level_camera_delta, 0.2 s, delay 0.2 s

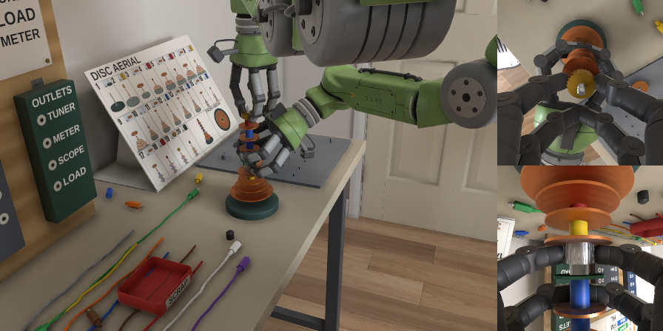R -31 415 860, -81 51 -29, 34 0 -94, 19, tips 19 -18 131, 18 17 131, -18 7 127, -18 -8 128. L 1 311 875, 0 100 0, -50 1 86, 20, tips 18 18 146, 18 -17 147, -18 -5 146, -18 5 145. Base. Camera 520, -2 44 90, 100 4 0

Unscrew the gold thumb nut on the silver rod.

R500500500500500500485t500506497i500489495m500498499r500501499 L489500508500411500486t500493498i500512496m500510495r500491496 B500500500
